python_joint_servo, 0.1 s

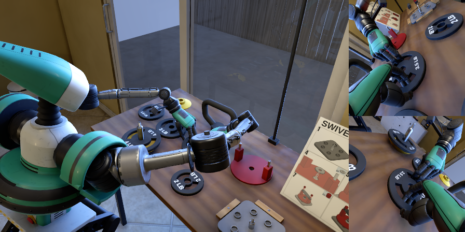R joints -54 124 47 71 153 -70 -96, 558 -321 15, 0 6 -100, 2 100 6, 13, tips 15 34 124, 24 62 125, 7 61 125, -10 41 59, -21 40 54. L joints 95 1 -84 58 103 -58 -41, 562 -176 15, 1 -5 -100, 0 100 -5, 14, tips 15 -38 124, 23 -67 125, 6 -68 125, -10 -40 65, -22 -39 59. Torso joints 147. Base. Camera -254 -705 803, 67 48 -56, 57 -82 -3
right.servo_j([-0.939, 2.165, 0.821, 1.247, 2.671, -1.229, -1.678])
right.gripper.move(0.013)
right.move_thumb(0.015, 0.034, 0.124)
right.move_index(0.024, 0.062, 0.125)
right.move_middle(0.007, 0.061, 0.125)
right.move_ring(-0.010, 0.041, 0.059)
right.move_little(-0.021, 0.040, 0.054)
left.servo_j([1.665, 0.015, -1.458, 1.013, 1.797, -1.007, -0.709])
left.gripper.move(0.014)
left.move_thumb(0.015, -0.038, 0.124)
left.move_index(0.023, -0.067, 0.125)
left.move_middle(0.006, -0.068, 0.125)
left.move_ring(-0.010, -0.040, 0.065)
left.move_little(-0.022, -0.039, 0.059)
torso.move(0.147)
base.move(0.000, 0.000, 0.000)

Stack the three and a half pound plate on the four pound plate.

right.servo_j([-0.944, 2.169, 0.820, 1.240, 2.671, -1.231, -1.681])
right.gripper.move(0.000)
right.move_thumb(0.018, 0.061, 0.112)
right.move_index(0.022, 0.048, 0.120)
right.move_middle(0.005, 0.047, 0.119)
right.move_ring(-0.010, 0.042, 0.057)
right.move_little(-0.021, 0.041, 0.053)
left.servo_j([1.661, 0.010, -1.459, 1.006, 1.797, -1.006, -0.714])
left.gripper.move(0.000)
left.move_thumb(0.019, -0.066, 0.110)
left.move_index(0.022, -0.053, 0.120)
left.move_middle(0.006, -0.053, 0.120)
left.move_ring(-0.010, -0.040, 0.061)
left.move_little(-0.021, -0.040, 0.056)
